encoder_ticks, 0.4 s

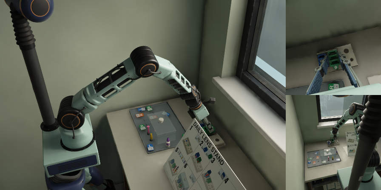R joints 11 52 22 94 -63 17 -125, 687 43 79, 46 2 -89, 3 -100 0, 37. Torso joints 386. Base. Camera 63 -978 1110, 22 79 -58, 96 -29 -4
2178,2636,2296,3120,1330,2243,623,37,386,0,0,2048

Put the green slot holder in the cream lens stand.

2166,2645,2279,3118,1321,2231,638,31,386,0,0,2048
